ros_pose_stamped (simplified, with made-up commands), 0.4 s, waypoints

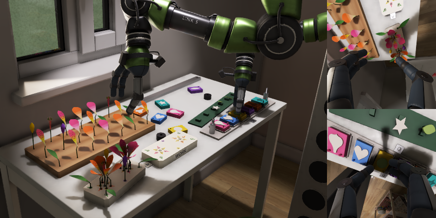R 257 -93 57, 0 0 -100, 50 -87 0, 34, tips 0 -26 146, 12 25 147, -12 25 147. L 317 422 221, 24 14 -96, -92 35 -18, 64, tips 0 41 146, 12 -40 147, -12 -40 147. Base. Camera -318 1021 608, 58 -69 -43, -76 -65 4
right_pose: {position: {x: 0.2565, y: -0.0934, z: 0.0574}, orientation: {x: 0.966, y: 0.259, z: 0.000, w: 0.000}}
right_gripper: {position: 0.0335}
right_thumb: {thumb_x: 0.0000, thumb_y: -0.0260, thumb_z: 0.1458}
right_index: {index_x: 0.0115, index_y: 0.0245, index_z: 0.1466}
right_middle: {middle_x: -0.0115, middle_y: 0.0248, middle_z: 0.1468}
left_pose: {position: {x: 0.3169, y: 0.4215, z: 0.2213}, orientation: {x: -0.570, y: 0.810, z: -0.012, w: 0.140}}
left_gripper: {position: 0.0639}
left_thumb: {thumb_x: 0.0000, thumb_y: 0.0411, thumb_z: 0.1456}
left_index: {index_x: 0.0115, index_y: -0.0397, index_z: 0.1469}
left_middle: {middle_x: -0.0115, middle_y: -0.0401, middle_z: 0.1469}
base: {forward: 0.0000, left: 0.0000, turn_left: 0.000}

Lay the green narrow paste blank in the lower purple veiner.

right_pose: {position: {x: 0.2563, y: -0.0936, z: 0.0651}, orientation: {x: 0.966, y: 0.259, z: 0.000, w: 0.001}}
right_gripper: {position: 0.0337}
right_thumb: {thumb_x: 0.0000, thumb_y: -0.0254, thumb_z: 0.1458}
right_index: {index_x: 0.0115, index_y: 0.0243, index_z: 0.1465}
right_middle: {middle_x: -0.0115, middle_y: 0.0254, middle_z: 0.1467}
left_pose: {position: {x: 0.3167, y: 0.4218, z: 0.2213}, orientation: {x: -0.570, y: 0.810, z: -0.012, w: 0.140}}
left_gripper: {position: 0.0643}
left_thumb: {thumb_x: 0.0000, thumb_y: 0.0406, thumb_z: 0.1456}
left_index: {index_x: 0.0115, index_y: -0.0394, index_z: 0.1469}
left_middle: {middle_x: -0.0115, middle_y: -0.0400, middle_z: 0.1469}
base: {forward: 0.0001, left: 0.0004, turn_left: 0.001}
